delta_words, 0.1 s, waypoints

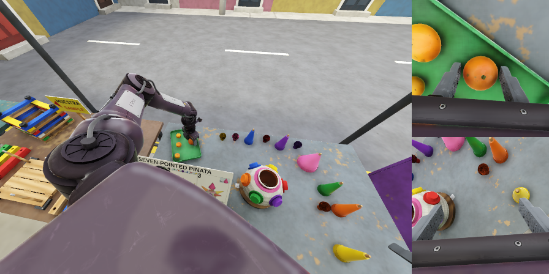R 527 476 -65, 15 80 58, 64 37 -67, 110. L -96 760 522, 0 100 0, 69 0 -73, 56. Base. Head 40 54. Camera 1565, 0 81 59, 100 0 0

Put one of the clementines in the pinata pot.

R right 0 L near 1 tipaway 0 close 5 B500501500
